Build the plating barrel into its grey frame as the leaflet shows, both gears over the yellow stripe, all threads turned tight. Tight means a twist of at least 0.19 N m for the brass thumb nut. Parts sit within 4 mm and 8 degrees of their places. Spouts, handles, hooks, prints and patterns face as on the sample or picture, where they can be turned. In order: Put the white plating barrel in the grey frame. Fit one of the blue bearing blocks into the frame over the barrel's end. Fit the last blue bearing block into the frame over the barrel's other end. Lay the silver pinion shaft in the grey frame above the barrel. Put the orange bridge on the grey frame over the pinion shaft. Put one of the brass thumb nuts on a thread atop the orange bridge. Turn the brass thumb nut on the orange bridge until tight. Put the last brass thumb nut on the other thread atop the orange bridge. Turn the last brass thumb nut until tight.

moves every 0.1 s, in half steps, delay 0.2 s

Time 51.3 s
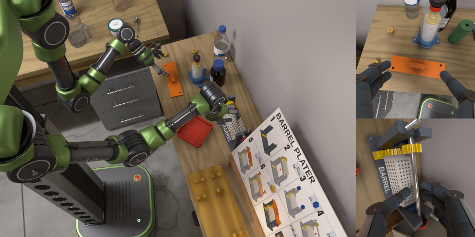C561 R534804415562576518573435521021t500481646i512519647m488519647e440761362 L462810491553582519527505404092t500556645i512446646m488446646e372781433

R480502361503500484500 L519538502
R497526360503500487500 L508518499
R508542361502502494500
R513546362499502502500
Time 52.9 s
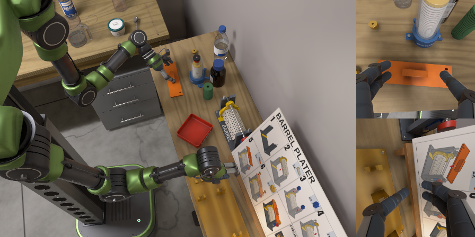C561 R529809355562577518574436521023t500479645i512520646m488519647e424775336 L468824493553584511519500402092t500556645i512446646m488446646e378782439

L498526499
L498536499t500495500i500506500m500506500
L498540499t500495500i500506500m500506500
L498536499t500495500i500506500m500506500
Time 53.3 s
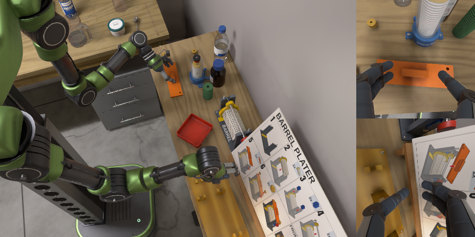C561 R529809355562577518574436521023t500479645i512520646m488519647e424775336 L468826492553584511519500402083t500552645i512451646m488451646e378782439

L498532499t500495500i500506500m500506500
L498520499t500495500i500506500m500506500
L498510499t500495500i500505500m500505500
Lt500495500i500505500m500505500
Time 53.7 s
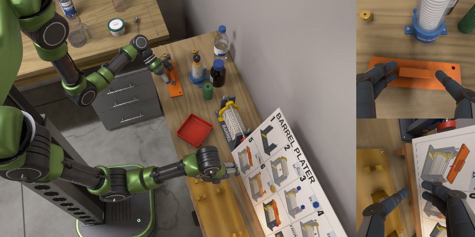C561 R529809356562577518574436521023t500479645i512520646m488519647e424775336 L468833492554584511519500402071t500546645i512458646m488458646e378782439

Lt500495500i500505500m500505500
Lt500495500i500505500m500505500
Lt500499500i500505500m500500501
Lt500495500i500503500m500503500
Lt500489498i500507499m500508499
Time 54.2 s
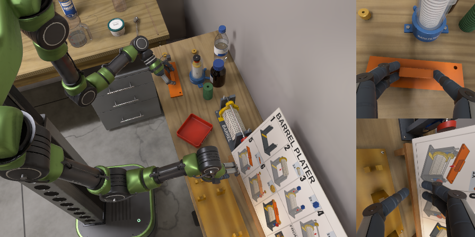C561 R529809356562577518574436521023t500479645i512520646m488519647e424775336 L468833492553584511519500402061t500541645i512464646m488463647e378782439

Lt500484497i500510498m500512498
Li500511498
Lt500485498i500512498m500513498
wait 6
L501472496
L504446485
L513422459
L522414430
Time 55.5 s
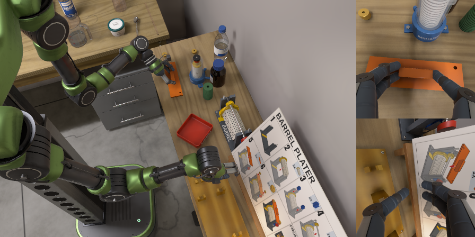C561 R529809356562577518574436521023t500479645i512520646m488519647e424775336 L469833492553584511519500402058t500538645i512464646m488463647e378782439

L531414406498498499500
L539414397
L541416394498498499500
L543416395
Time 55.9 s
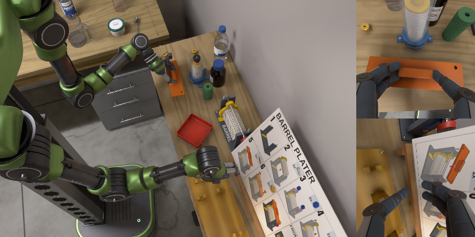C561 R529809356562577518574436521023t500479645i512520646m488519647e424775336 L472820483553584511520501402058t500538645i512464646m488463647e375782437

L544418396500498500500
L549418397
L554420400500498497500
L559420401500498497500
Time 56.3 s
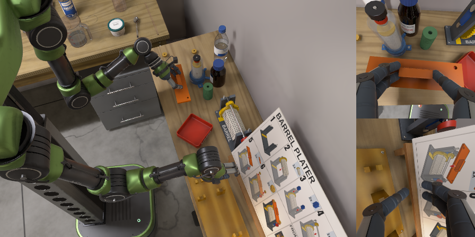C561 R529809355562577518574436521023t500479645i512520646m488519647e424775336 L479806466553584512521501402058t500538645i512464646m488463647e373782437

L566426401501496498500
L573430405501496498500
L585440410501496498500
L596450416
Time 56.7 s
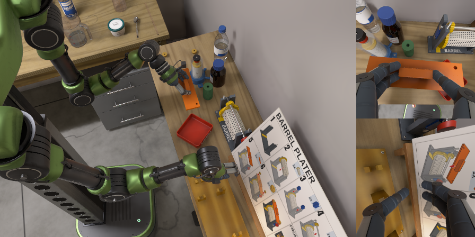C561 R529809355562577518574436521023t500479645i512520646m488519647e424775336 L489793450553584513523501403058t500538645i512464646m488463647e379782440

L606466422498496499500
L612478427
L617490431498496499500
L619498435498498499500
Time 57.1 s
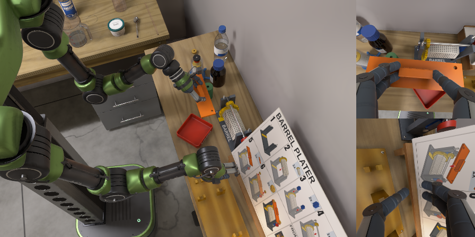C561 R529809355562577518574436521023t500479645i512520646m488519647e424775336 L505785435553584515525502403058t500538645i512464646m488463647e396780441

L619506440498498499500
L613514448498498499500
L589526462
L559534476
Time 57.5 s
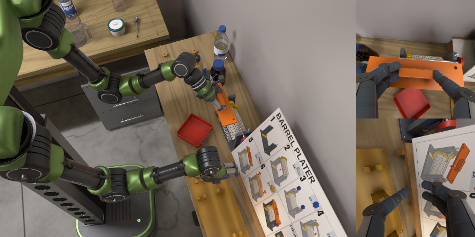C561 R529809355562577518574436521023t500479645i512520646m488519647e424775336 L525784424552584516527501404058t500538645i512464646m488463647e414775438

L528528492498500499500
hold
hold
hold
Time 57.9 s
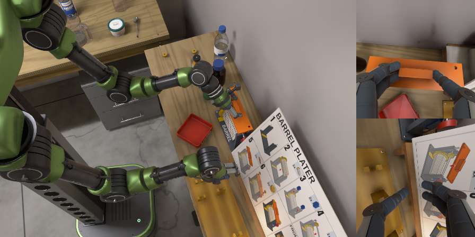C561 R529809355562577518574436521023t500479645i512520646m488519647e424775336 L538789418552584516528501404058t500538645i512464646m488463647e422771435

hold
hold
hold
L497504500
L497510500
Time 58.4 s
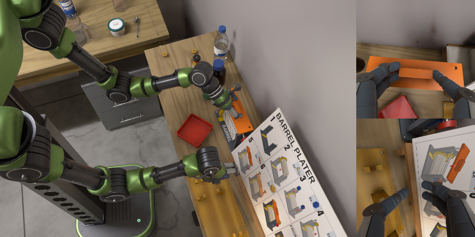C561 R529809355562577518574436521023t500479645i512520646m488519647e424775336 L538790419552584515528500404058t500538645i512464646m488463647e422771436

L497516500502498501500
L497520500
L498520499
L497520500
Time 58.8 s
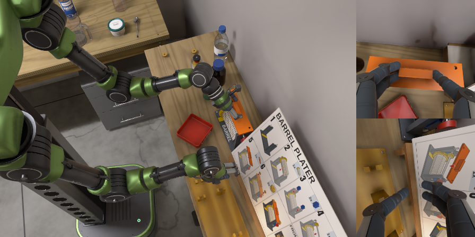C561 R529809355562577518574436521023t500479645i512520646m488519647e424775336 L538792419552584516528501404058t500538645i512464646m488463647e422771436

L497520500
L496518499
L497512500
hold
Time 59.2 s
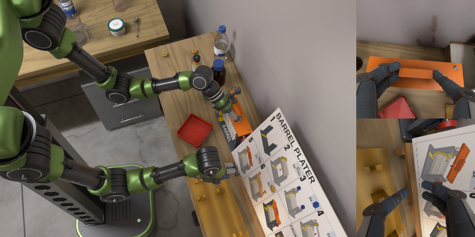C561 R529809355562577518574436521023t500479645i512520646m488519647e424775336 L538796419552584516529501404058t500538645i512464646m488463647e421771436

hold
L497500500t500489499i500509499m500510499
Lt500496500i500503500m500503500
Lt500501500i500499500m500499500
Lt500502500i500498500m500498500
Lt500503500i500497500m500497500
Lt500504500i500496500m500496500
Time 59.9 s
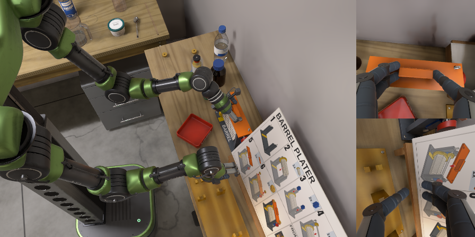C561 R529809355562577518574436521023t500479645i512520646m488519647e424775336 L538797419552584516529501404061t500540645i512462646m488462647e421772436

Lt500508500i500491500m500491500
hold
Lt500504500m500493500
Lm500498500
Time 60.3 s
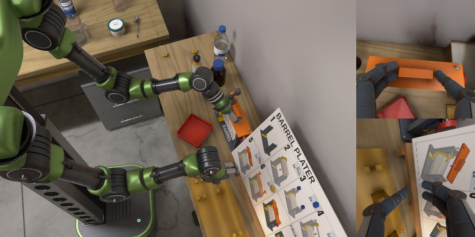C561 R529809355562577518574436521023t500479645i512520646m488519647e424775336 L538797419552584516529501404073t500546645i512456647m488456647e421772436

L497494500
L497478500
L497458500
L498446499
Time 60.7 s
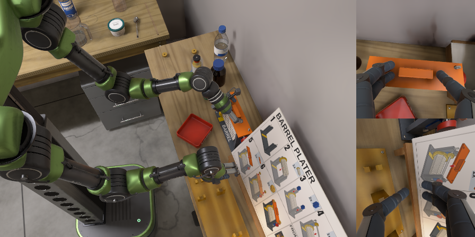C561 R529809355562577518574436521023t500479645i512520646m488519647e424775336 L538797419552584516529501404079t500548645i512453646m488452647e421772436

L497448500
L497464500
L497480500
hold
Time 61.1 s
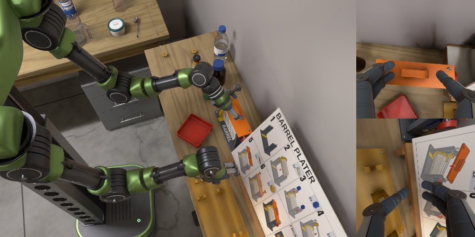C561 R529809355562577518574436521023t500479645i512520646m488519647e424775336 L538789419552584516529501404079t500548645i512453646m488452647e423771435

hold
hold
L488494527497494503500t500495500i500505500m500504500
L480492556495488506500t500488500i500512500m500512500
L469488591492480509500m500512500
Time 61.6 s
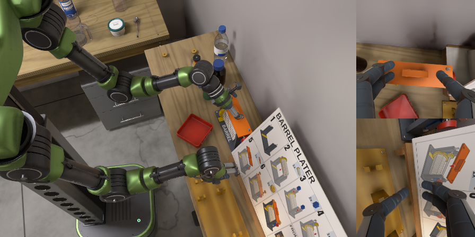C561 R529809355562577518574436521023t500479645i512520646m488519647e424775336 L538788419552584516529501404079t500548645i512453646m488452647e423770435

L461486613491474511500t500497500i500502500m500502500
L455484626490472512500t500493499i500506499m500505499
L453484632490470512500t500498500i500502500m500502500
L453484632490470512500t500493499i500506499m500507499
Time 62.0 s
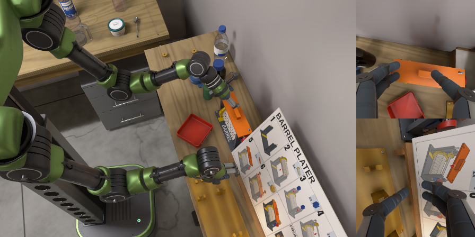C561 R529809355562577518574436521023t500479645i512520646m488519647e424775336 L534786431546587518538499407058t500538645i512463646m488462647e422771439

L453486632490470512500t500501500i500500501m500501500
L451486631490470512500
L451488631490470512500
L450488633490470512500t500501501
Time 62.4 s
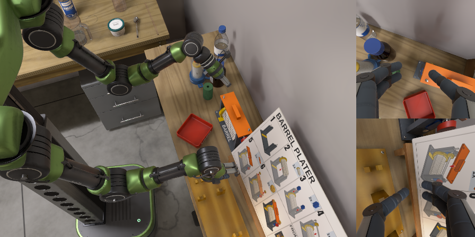C561 R529809355562577518574436521023t500479645i512520646m488519647e424775336 L526784453537591519553496415050t500533645i512466646m488466646e420772446

L450490633488472511500
L450498630488472511500
L450508630488472511500
L451526625488470511500
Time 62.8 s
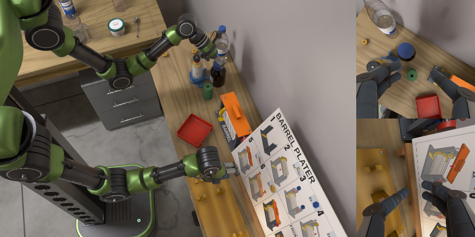C561 R529809355562577518574436521023t500479645i512520646m488519647e424775336 L518782475528594518567495426054t500536646i512465647m488465646e419772454

L453542622487470510500
L456560616487470510500
L461572610487472510500
L463584604488472511500
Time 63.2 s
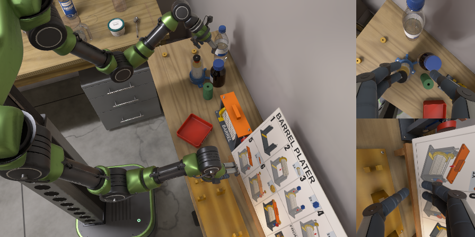C561 R529809356562577518574436521023t500479645i512520646m488519647e424775336 L510786496519597515578494438054t500536646i512465647m488465646e418771462

L465592598488472511500
L468598593488472511500
L470602587488474511500
L474604582490476510500
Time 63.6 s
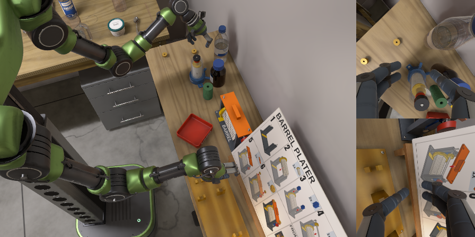C561 R529809356562577518574436521023t500479645i512520646m488519647e424775336 L504799514511599509588495452054t500536646i512465647m488465646e416769468

L474604575490476510500
L477588562492480506500
L483570546495484506500
L488540527
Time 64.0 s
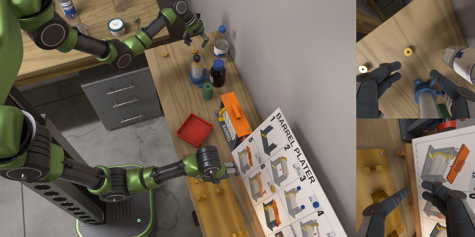C561 R529809356562577518574436521023t500479645i512520646m488519647e424775336 L500817529503600503594498466054t500536646i512465647m488465646e417766475

L494518511499496502500
hold
hold
L498498496
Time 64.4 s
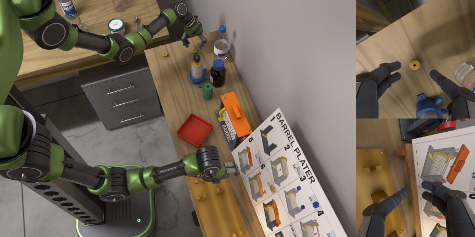C561 R529809356562577518574436521023t500479645i512520646m488519647e424775336 L498827535500600500596500473054t500536646i512465647m488465646e418764479

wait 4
L498496496
hold
hold
hold
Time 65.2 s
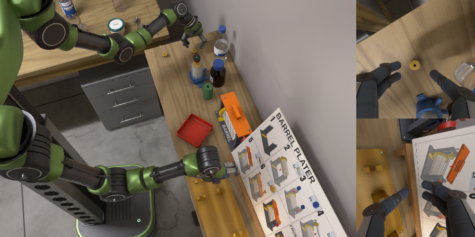C561 R529809356562577518574436521023t500479645i512520646m488519647e424775336 L498827535500600500596500473054t500536646i512465647m488465646e418763479

L498510499t500496500i500505500m500504501
L498524499t500495500
L498534499t500495500i500506500m500505500
L498536499t500494500i500506500m500506500
L497534497t500494500i500506500m500506500
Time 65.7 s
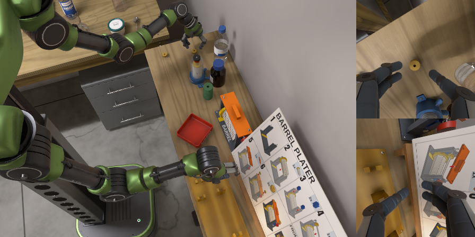C561 R529809356562577518574436521023t500479645i512520646m488519647e424775336 L498828535500600500596500473048t500533646i512468647m488467647e419763480

L497530497t500494500i500506500m500506500
L497520497t500494500i500506500m500506500
L498508499t500494500i500506500m500506500
Lt500494500i500506500m500506500
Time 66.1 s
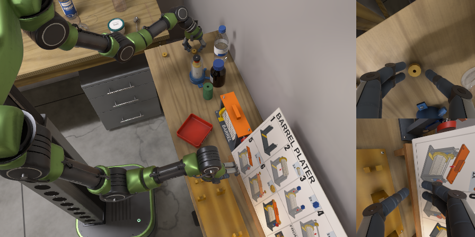C561 R529809356562577518574436521023t500479645i512520646m488519647e424775336 L498835535500600500596500473035t500526646i512475647m488474647e419763480

Lt500494500i500506500m500506500
Lt500494500i500506500m500506500
Lt500499500i500506500m500501500
Lt500498499i500502499m500502499
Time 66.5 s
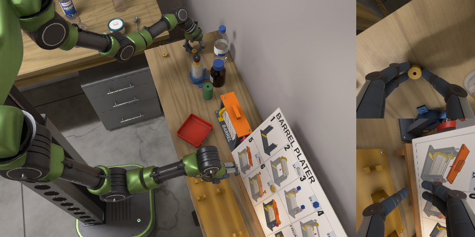C561 R529809356562577518574436521023t500479645i512520646m488519647e424775336 L498836535500600500596500473021t500519646i512482647m488481647e420762481

Lt500494498i500503498m500505498
Lt500490496i500505497m500507497
Lt500492497i500505498m500506498
hold
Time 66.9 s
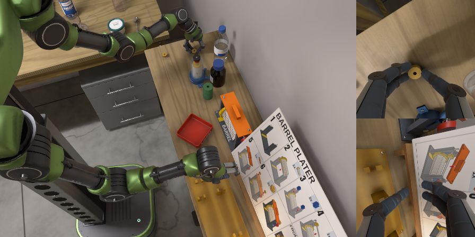C561 R529809356562577518574436521023t500479645i512520646m488519647e424775336 L498836535500600500596500473019t500519646i512484647m488482647e420762481

hold
hold
L498472496
L498444493
L500410482
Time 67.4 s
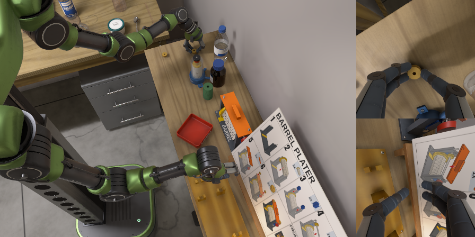C561 R529809356562577518574436521023t500479645i512520646m488519647e424775336 L498836535500600500596500473017t500517645i512484647m488482647e420762481

L501390467
L504378454500498500500
L508374447t500492497i500506498m500508498
L509378440t500491497i500507498
